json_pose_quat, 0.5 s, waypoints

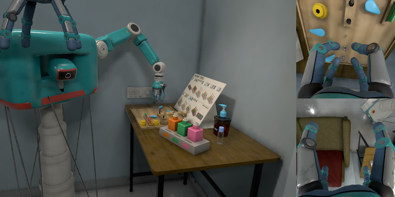R 512 -319 1216, 0 0 -100, 0 100 0, 126, tips 0 -73 123, 72 0 123, 0 72 123, -72 0 123. L 230 636 859, 1 1 -100, 17 -99 0, 36, tips 0 25 123, 24 0 123, 0 -25 123, -25 0 123. Base. Camera 895 -562 1222, -51 82 -26, 84 53 3
{"right": {"position": [0.512, -0.319, 1.216], "rotation": [0.000, 0.000, -1.000, 0.000], "gripper": 0.126, "thumb": [0.000, -0.073, 0.123], "index": [0.072, 0.000, 0.123], "middle": [0.000, 0.072, 0.123], "ring": [-0.072, 0.000, 0.123]}, "left": {"position": [0.230, 0.636, 0.859], "rotation": [0.002, -0.997, -0.083, -0.004], "gripper": 0.036, "thumb": [0.000, 0.025, 0.123], "index": [0.024, 0.000, 0.123], "middle": [0.000, -0.025, 0.123], "ring": [-0.025, 0.000, 0.123]}, "base": [0.000, 0.000, 0.000]}

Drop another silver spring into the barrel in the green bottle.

{"right": {"position": [0.513, -0.319, 1.216]}, "left": {"position": [0.201, 0.666, 0.829], "rotation": [0.003, -0.997, -0.079, -0.004], "index": [0.025, 0.000, 0.123], "ring": [-0.024, 0.000, 0.123]}}
